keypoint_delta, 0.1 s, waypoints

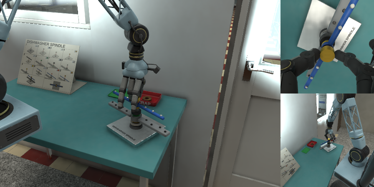R -12 492 949, 0 100 0, -39 0 -92, 27, tips 0 -26 175, 30 95 176, 0 24 177, -30 94 176. Camera 669, 0 45 89, 100 -1 0

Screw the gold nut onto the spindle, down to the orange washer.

R500500499495500486505500514t500518493i500500500m500471489r500500500
